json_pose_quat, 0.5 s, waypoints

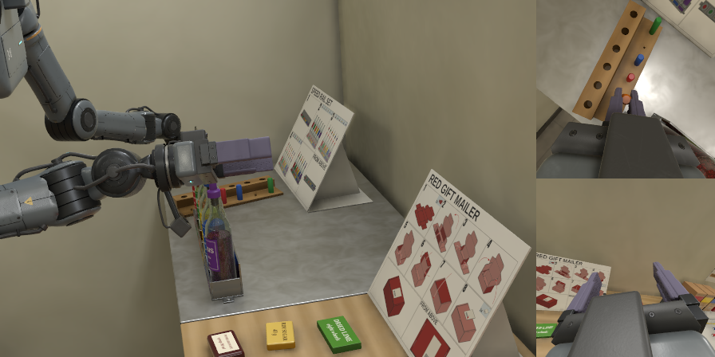R 459 -365 464, 99 -13 3, -13 -87 47, 94. L 430 683 100, 45 26 -85, 50 -87 0, 15. Base. Camera 315 -1421 788, 13 94 -32, 98 -17 -9
{"right": {"position": [0.459, -0.365, 0.464], "rotation": [0.220, 0.684, 0.122, 0.684], "gripper": 0.094}, "left": {"position": [0.430, 0.683, 0.100], "rotation": [0.072, -0.929, -0.249, -0.264], "gripper": 0.015}, "base": [0.000, 0.000, 0.000]}

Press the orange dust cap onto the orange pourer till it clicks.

{"left": {"position": [0.443, 0.657, 0.222], "rotation": [0.071, -0.929, -0.249, -0.264], "gripper": 0.000}}
